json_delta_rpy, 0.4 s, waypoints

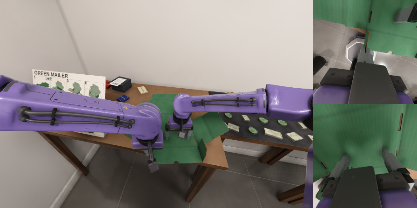R 467 -125 15, 1 0 -100, 0 -100 0, 94. L 361 12 77, 14 0 -99, -1 -100 0, 2. Base. Camera 132 -4 495, 78 -4 -63, -5 -100 0

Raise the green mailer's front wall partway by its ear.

{"right": {"position": {"x": 0.0, "y": -0.9, "z": -8.0}, "rotation": {"roll": -0.1, "pitch": 0.3, "yaw": -0.4}}, "left": {"position": {"x": 3.2, "y": 0.2, "z": -6.1}, "grip": 0.15}}
